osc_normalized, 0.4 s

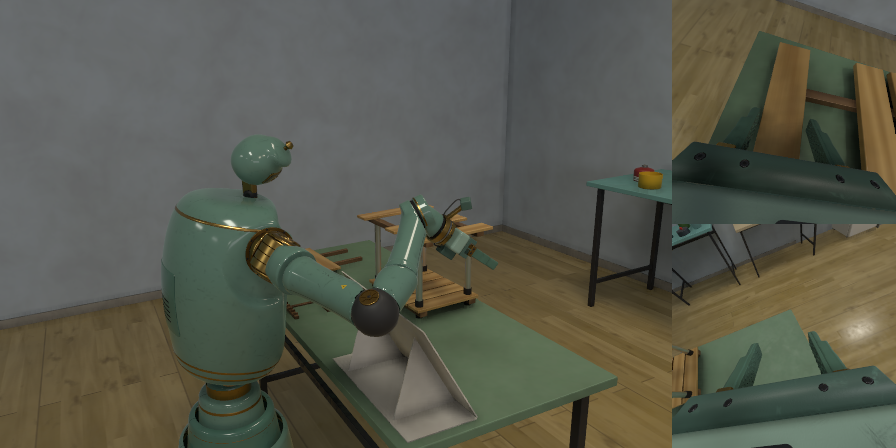R 552 -409 365, 78 -17 -60, -21 -98 1, 66. L 349 686 35, -4 71 -70, 100 6 0, 66. Base. Camera -276 -1424 828, 39 88 -28, 91 -41 -4

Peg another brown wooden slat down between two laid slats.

[0.000, 0.000, 0.000, 0.000, 0.000, 0.000, -0.20, 0.000, 0.001, -0.004, 0.000, 0.000, 0.000, 0.15, 0.000, 0.000, 0.000]
